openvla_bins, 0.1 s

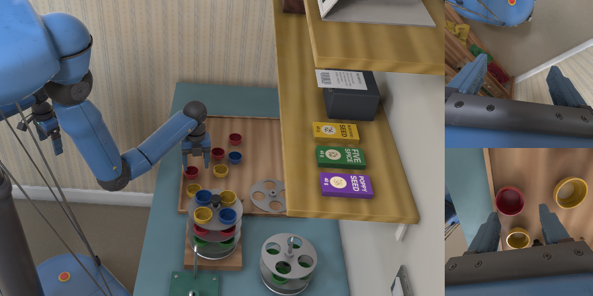R -91 56 1720, -3 75 66, 98 -9 15, 61. L -603 -15 1781, -4 75 66, -70 -49 52, 94. Base. Camera 2085, 5 -76 -65

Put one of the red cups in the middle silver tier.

125 128 131 127 126 127 165 128 128 128 128 128 128 255 128 128 128
